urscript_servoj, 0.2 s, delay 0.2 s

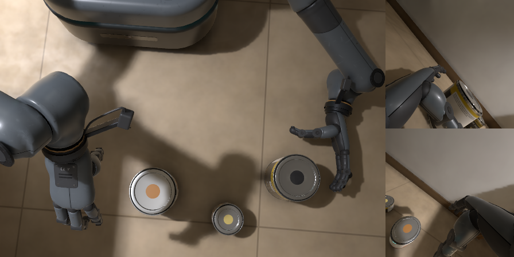R joints 72 40 -63 91 -132 78 -114, 594 11 319, 0 0 -100, 100 0 0, 96, tips 17 -13 122, 29 106 124, 6 107 125, -18 107 121. L joints 4 18 45 51 111 -65 -26, 500 458 84, 64 -77 -3, -77 -64 0, 96, tips 17 37 106, 32 -130 107, 6 -131 107, -21 -131 104. Torso joints 15. Camera 582 182 1023, -15 -1 -99, -8 100 0
servoj([1.2618, 0.6953, -1.1059, 1.5962, -2.3091, 1.3580, -1.9853]) # right
rq_move(0) # right
set_thumb([0.017, -0.013, 0.122]) # right
set_index([0.029, 0.106, 0.124]) # right
set_middle([0.006, 0.107, 0.125]) # right
set_ring([-0.018, 0.107, 0.121]) # right
servoj([0.0702, 0.3123, 0.7813, 0.8887, 1.9305, -1.1279, -0.4543]) # left
rq_move(0) # left
set_thumb([0.017, 0.037, 0.106]) # left
set_index([0.032, -0.130, 0.107]) # left
set_middle([0.006, -0.131, 0.107]) # left
set_ring([-0.021, -0.131, 0.104]) # left
set_torso([0.015])

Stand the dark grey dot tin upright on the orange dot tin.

servoj([0.1253, 0.2541, 0.7577, 0.8718, 1.9038, -1.0676, -0.4992]) # left
set_thumb([0.017, 0.037, 0.107]) # left
